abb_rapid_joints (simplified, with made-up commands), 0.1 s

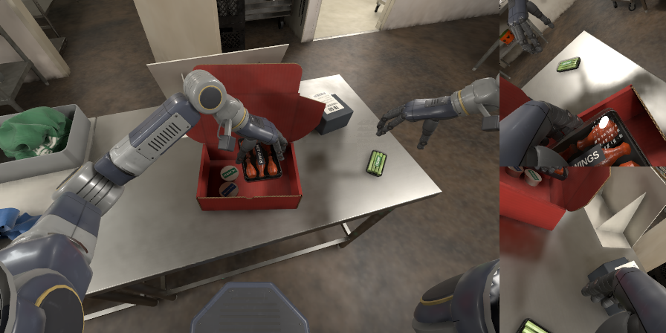R joints 66 77 -71 57 104 -86 -71, 523 -422 144, 0 0 -100, 50 87 0, 93, tips 15 -7 124, 20 100 126, 4 100 125, -12 101 122, -28 101 104. L joints 21 60 -63 90 72 -80 -23, 458 -30 138, -1 1 -100, -17 99 1, 96, tips 15 12 123, 21 -102 125, 4 -98 126, -12 -99 122, -28 -97 106. Torso joints 515. Base. Head 0 55. Camera 106 -2 605, 57 0 -82, 0 -100 0
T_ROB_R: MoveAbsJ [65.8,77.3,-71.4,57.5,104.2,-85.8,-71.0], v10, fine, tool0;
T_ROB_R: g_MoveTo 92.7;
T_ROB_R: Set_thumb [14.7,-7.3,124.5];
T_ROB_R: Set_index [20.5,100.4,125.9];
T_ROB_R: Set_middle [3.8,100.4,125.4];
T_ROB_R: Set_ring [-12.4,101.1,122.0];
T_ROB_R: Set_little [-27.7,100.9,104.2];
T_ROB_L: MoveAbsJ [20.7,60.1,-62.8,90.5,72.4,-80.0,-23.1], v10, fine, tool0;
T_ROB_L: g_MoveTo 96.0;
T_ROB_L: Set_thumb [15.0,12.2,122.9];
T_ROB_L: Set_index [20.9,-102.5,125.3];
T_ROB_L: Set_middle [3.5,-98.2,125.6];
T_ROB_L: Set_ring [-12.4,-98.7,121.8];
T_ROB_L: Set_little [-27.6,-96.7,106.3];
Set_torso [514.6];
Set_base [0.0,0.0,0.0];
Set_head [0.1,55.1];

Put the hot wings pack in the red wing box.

T_ROB_R: MoveAbsJ [65.9,77.3,-71.4,57.7,104.2,-85.8,-70.8], v10, fine, tool0;
T_ROB_R: g_MoveTo 92.5;
T_ROB_R: Set_middle [3.8,100.5,125.4];
T_ROB_R: Set_ring [-12.2,100.4,121.6];
T_ROB_R: Set_little [-27.8,101.0,104.2];
T_ROB_L: MoveAbsJ [17.7,60.8,-62.3,88.2,72.3,-78.8,-23.6], v200, fine, tool0;
T_ROB_L: g_MoveTo 82.8;
T_ROB_L: Set_thumb [14.4,-14.4,127.4];
T_ROB_L: Set_index [20.2,-91.4,128.4];
T_ROB_L: Set_middle [4.0,-88.0,125.5];
T_ROB_L: Set_ring [-12.5,-95.7,122.1];
T_ROB_L: Set_little [-27.8,-96.7,106.4];
Set_base [0.0,-0.1,0.0];
